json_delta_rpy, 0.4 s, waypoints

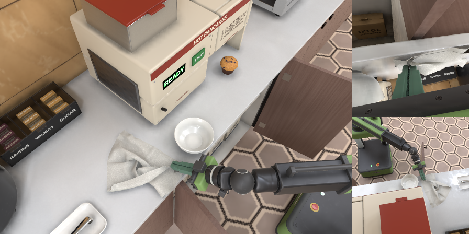R 762 553 22, 86 21 -47, -24 97 0, 2. Camera 503 858 953, 36 -42 -84, -75 -66 1

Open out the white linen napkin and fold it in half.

{"arm": {"position": {"x": -4.6, "y": -0.7, "z": -1.7}, "rotation": {"roll": 0.0, "pitch": 0.1, "yaw": 0.0}, "grip": 0.20}}
